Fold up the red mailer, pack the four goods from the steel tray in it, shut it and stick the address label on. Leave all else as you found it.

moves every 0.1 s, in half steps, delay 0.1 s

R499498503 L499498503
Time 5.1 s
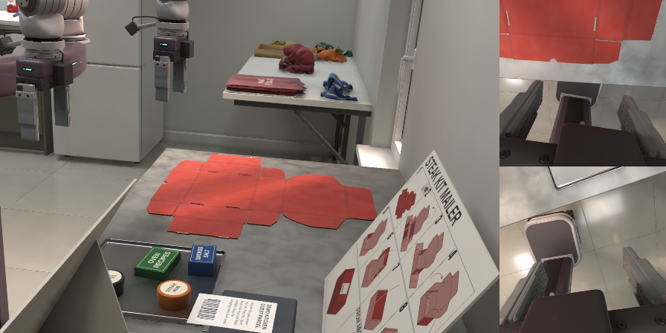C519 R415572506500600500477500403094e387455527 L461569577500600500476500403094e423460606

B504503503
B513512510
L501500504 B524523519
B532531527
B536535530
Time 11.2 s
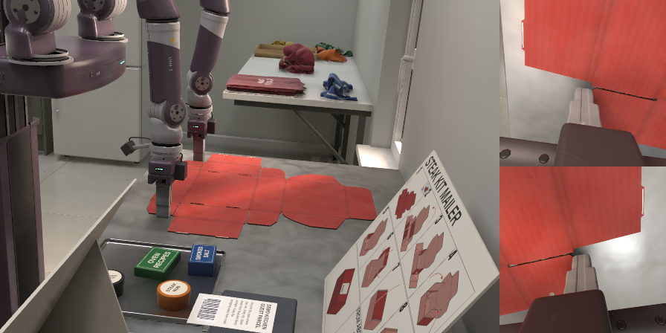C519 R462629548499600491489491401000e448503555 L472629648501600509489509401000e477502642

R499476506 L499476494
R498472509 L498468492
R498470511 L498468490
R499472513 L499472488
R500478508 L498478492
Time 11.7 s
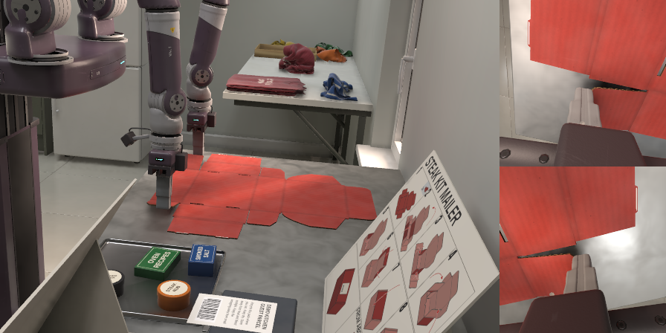C519 R462622549499600491489491401000e448496556 L472623647501600509489509401000e474495641

R498496492504500499500 L500494508494500501500
R497514478508500498500 L504512524492500502500
R495528481510500498500 L503526522492500500500
R498536490510500500500 L500534510492500500500
R499528506508500498500 L497528495492500502500
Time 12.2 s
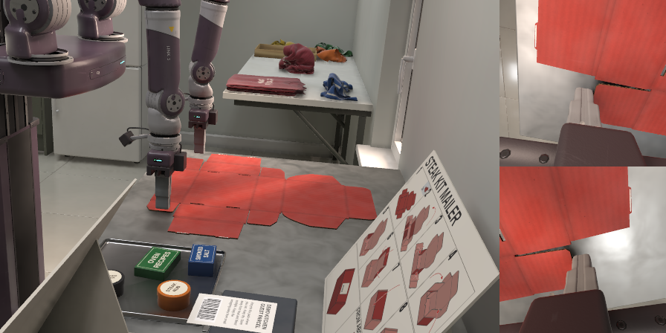C519 R461624547500600496489496401000e450498551 L473624650500600504489504401000e474497647

R500514516504500499500 L496514484494500501500
R500494516 L496494484
R498480511 L496482491
R499476513 L498476490
R499476515 L497474486
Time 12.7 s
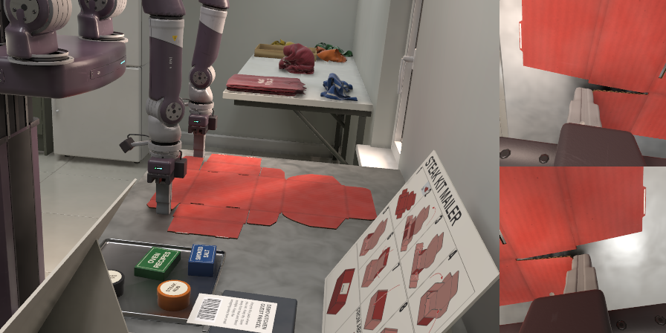C519 R462626549500600499490499401000e453500551 L472627648500600500489500401000e474499647

R501474520 L497472480
R502472526 L496472474
R502472533 L495472468
R503476540 L495474462
R503482549 L493482452
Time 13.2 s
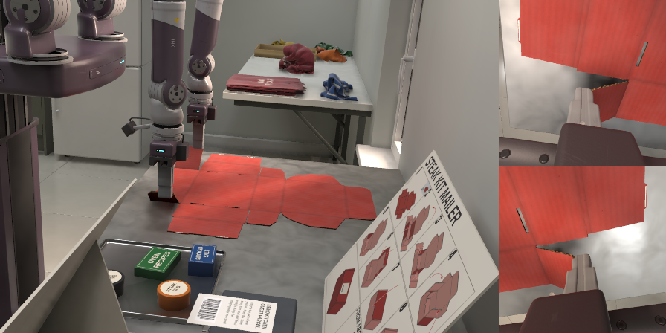C519 R462617554500600498490498401000e453490557 L472617642499600501489501401000e469489641

R505490556 L493490444
R507492562 L494490440
R505498565 L491498438
R502512561 L492512442
R503526555 L494524448
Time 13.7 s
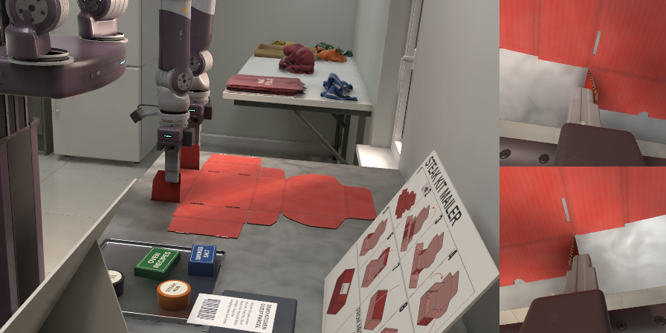C519 R464615570500600499489499401000e455490571 L470616626500600500489500401000e465489627

R501534541 L494532458
R501536531 L496536468
R499532521 L497532480
R497524513 L497524488
R497518507502500500500 L499518494
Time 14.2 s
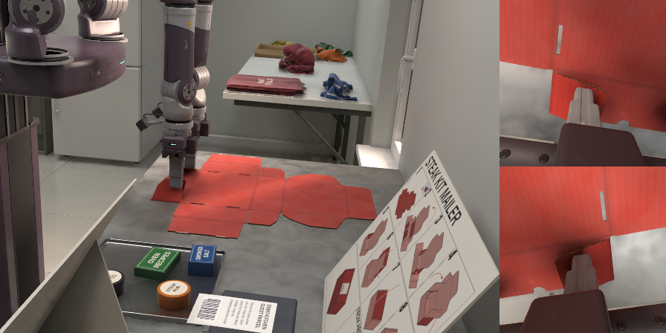C519 R465624579500600499489499401000e456498578 L469625617499600500489500401000e465498620

R499514504 L499514496
R499508502 L498508499
hold
hold
hold
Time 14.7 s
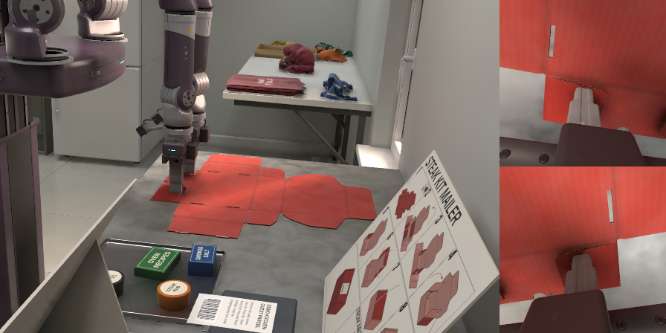C519 R465626580500600500489500401000e456500578 L469627616500600500489500401000e465500619

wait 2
R499456504 L498456500e462462521
R503412505498500500500 L502412501502500500500
R517406492496500499500 L517406512504500499500
R535430473 L540428523504500499500
R561468453496500501500 L571466532504500501500
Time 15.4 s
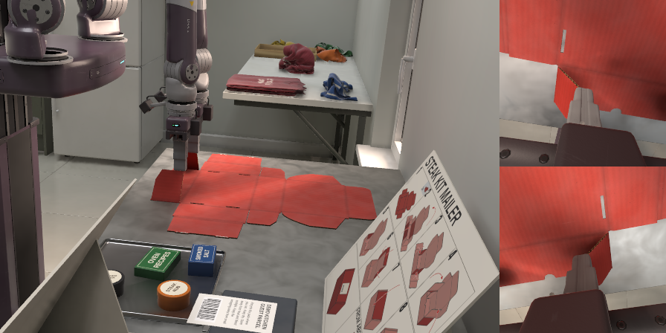C519 R468610579501600498489498401000e456486578 L472611618501600501489501401000e458487624

R580504438 L594500541504500501500
R587516432496500501500 L600514548504500499500
R584516431496500501500 L596516551504500499500
R579514428496500499500 L593514554506500499500
R579514426496500499500 L593516554
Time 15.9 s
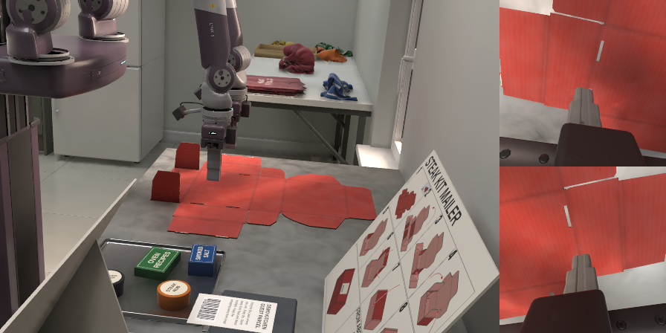C519 R492612560499600496490496401000e468489563 L500613631499600505489505401000e470492637

R581516425496500499500 L593516556503500497500
R579518428496500499500 L593518556503500497500
R573526433496502499500 L586528551505500497500
R562536442496500499500 L574538542
R541542464495500497500 L547542526
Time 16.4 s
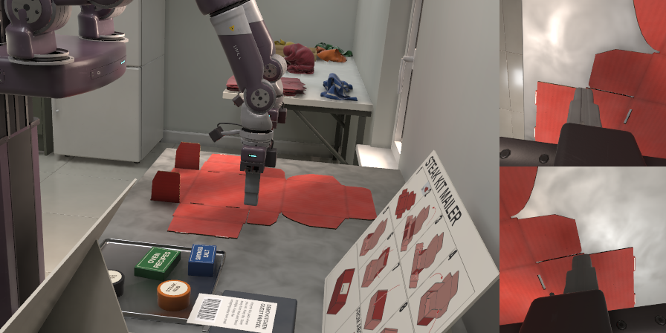C519 R511618544498600494489493401000e472501553 L522619643500600507489507401000e478504644

R517542484 L521542509501500498500
R505530495 L505530505
R500518498 L499518502501500498500
R498512500 L500512500
R500510500 L498512500
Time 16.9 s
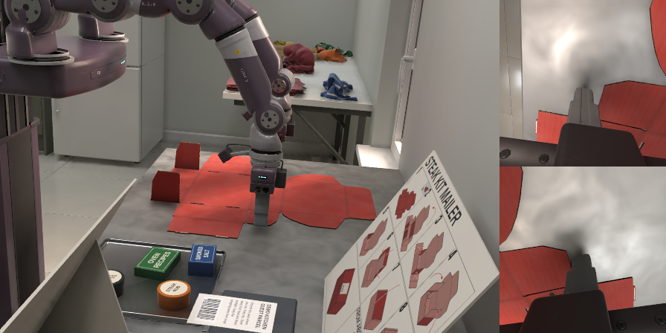C519 R515627540499600492489492401000e474513551 L526628646501600509489509401000e481516646

R500510500 L498508500
R498508499 L498506500
L498504500
hold
hold
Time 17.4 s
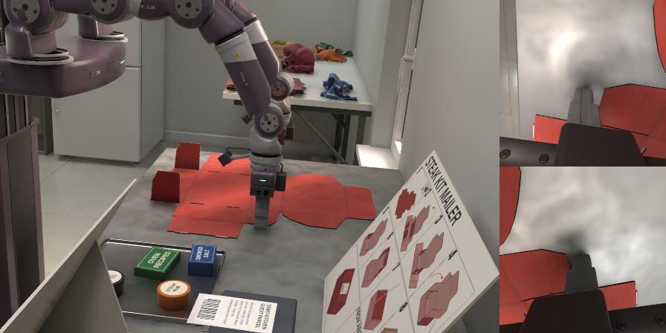C519 R515629540500600492489492401000e474515551 L526630646501600509489509401000e481519646

R499502504 L500500490
R500498508 L500500482
R501500514 L497500480
R501500514 L496500484
R498498511500500500500 L496500491
R499496506 L497496495
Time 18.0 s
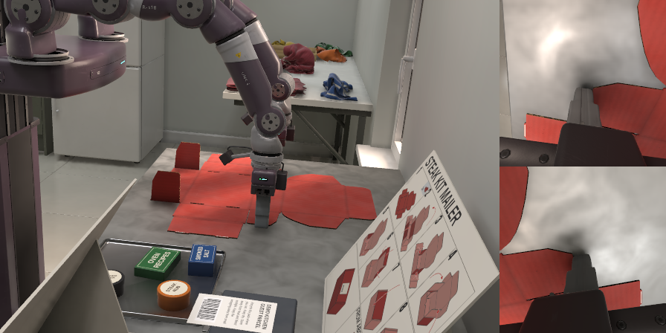C519 R515629542499600491489491401000e475515552 L526630642501600509489509401000e481519644

R499486504 L497486497
R499474504 L497476497
R498468509 L496470493
R498468511 L498466490
R499472513 L497470488
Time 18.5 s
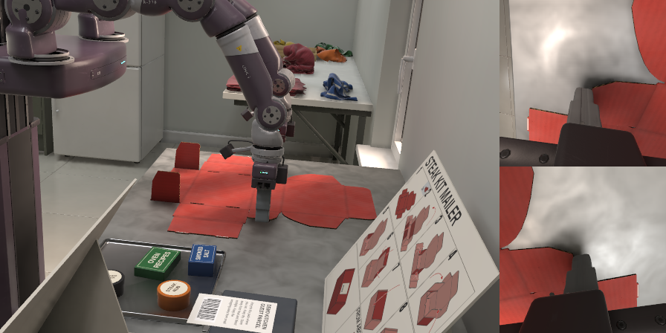C519 R515624543499600491489491401000e474510553 L526625642501600509489509401000e480514643

R498478509 L498478492
R496494493504500499500 L500494508494500501500
R497510478508500500500 L501512522490500500500
R497526478510500500500 L501528520490500500500
R498536490510500498500 L500534508492500500500
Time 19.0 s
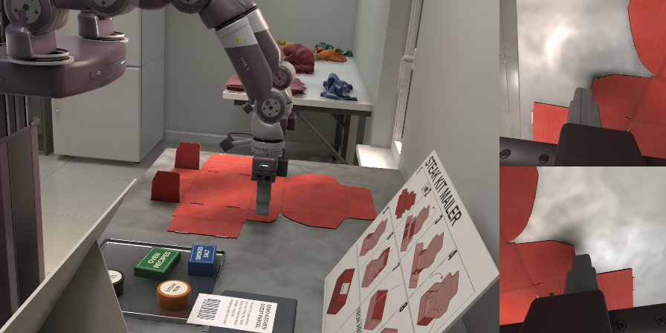C519 R515622542499600494489494401000e474509551 L526623643501600506489506401000e481513646

R498528507508500498500 L497528495494500499500
R498512517506500499500 L496514484494500499500
R500494516 L494494485
R498482511 L496480491
R499476513 L495474489
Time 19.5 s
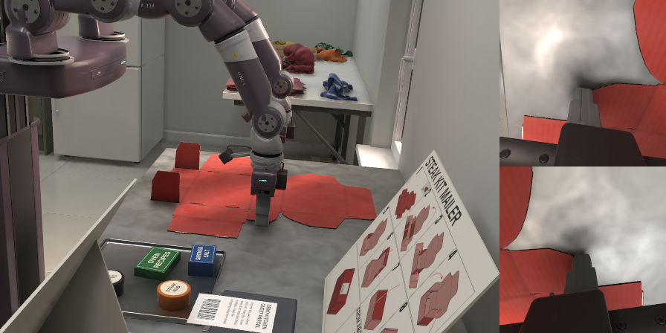C519 R515627542500600500489500401000e474514549 L526628642500600500489500401000e481517647

R500474516 L496474484
R499472523 L495472479
R501472529 L496472474
R502474534 L494472466
R502476543 L493476461
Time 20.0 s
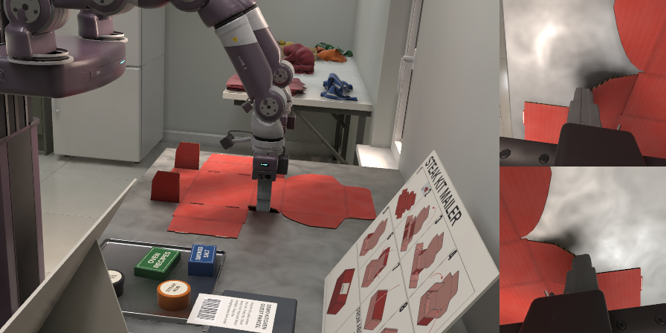C519 R516619546500600499489499401000e473507552 L526621639501600501489501401000e480511645

R502482553 L492482450
R504492561 L492490442
R507490562 L494490440
R503496563 L489498437
R502512561 L488512439
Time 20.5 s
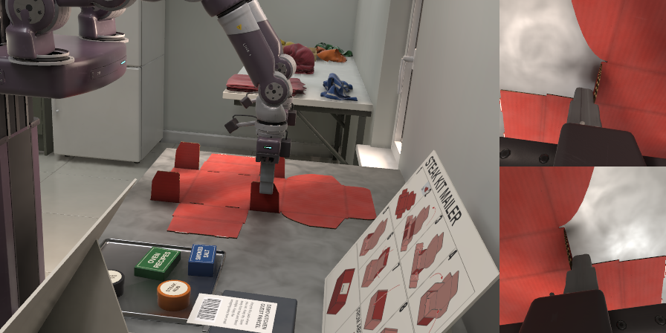C519 R518615561500600500489500401000e473503563 L525616624500600500489500401000e478507635

R503524555 L491524447
R504534542 L494532458
R503536530 L495536470
R501532520 L495532481
R499524513 L497526488
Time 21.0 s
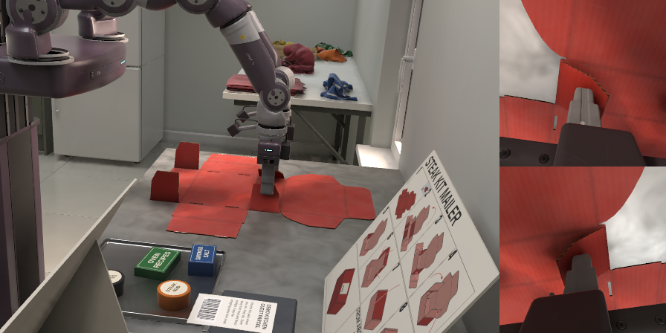C519 R519622572500600500489500401000e474511569 L523623612500600500489500401000e477515629

R497518507 L496518493
R497514505 L497514497
R497508503 L498508499
hold
hold
